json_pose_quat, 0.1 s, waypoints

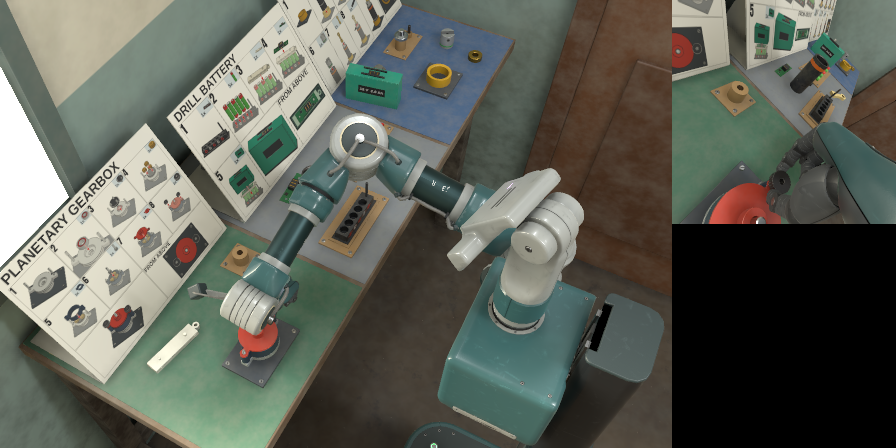R 478 39 88, 1 0 -100, 23 -97 0, 10, tips 16 29 124, 17 64 126, 7 45 63, -10 42 56, -22 42 51. Base. Camera 39 548 1265, 29 -51 -81, -88 -47 -2
{"arm": {"position": [0.478, 0.039, 0.088], "rotation": [0.000, 0.993, 0.114, 0.007], "gripper": 0.010, "thumb": [0.016, 0.029, 0.124], "index": [0.017, 0.064, 0.126], "middle": [0.007, 0.045, 0.063], "ring": [-0.010, 0.042, 0.056], "little": [-0.022, 0.042, 0.051]}, "base": [0.000, 0.000, 0.000]}

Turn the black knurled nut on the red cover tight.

{"arm": {"position": [0.476, 0.041, 0.088], "rotation": [-0.006, 0.953, -0.304, 0.000], "gripper": 0.000, "thumb": [0.016, 0.044, 0.120], "index": [0.018, 0.046, 0.120], "ring": [-0.010, 0.041, 0.057], "little": [-0.021, 0.041, 0.051]}, "base": [0.000, -0.001, 0.000]}
